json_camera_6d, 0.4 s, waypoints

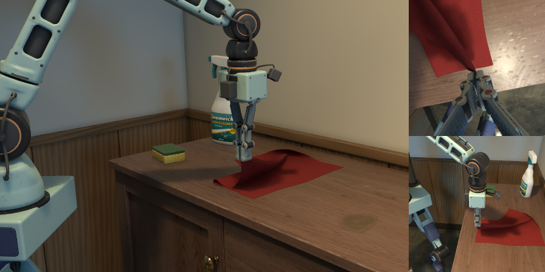R 88 36 1234, 4 97 24, 63 17 -75, 2. Camera 429, -5 -97 -24
{"arm": {"position": [0.088, 0.036, 1.234], "rotation": [0.772, -0.182, 0.609, 0.635, 0.165, -0.755], "gripper": 0.002}}

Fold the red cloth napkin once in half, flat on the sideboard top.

{"arm": {"position": [0.094, 0.047, 1.230], "rotation": [0.773, -0.185, 0.607, 0.633, 0.162, -0.757], "gripper": 0.004}}
